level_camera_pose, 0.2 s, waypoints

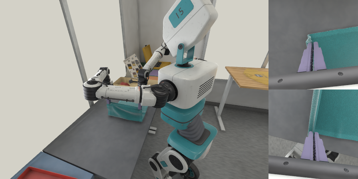R 9 554 740, -13 98 -15, 31 18 93, 3. L -238 540 817, -4 100 2, 32 -1 95, 5. Base. Camera 676, -3 47 88, 100 6 0
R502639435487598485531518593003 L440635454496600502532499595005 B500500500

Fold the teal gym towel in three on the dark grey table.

R501640430483596479530526592002 L438636448496600501532500595003
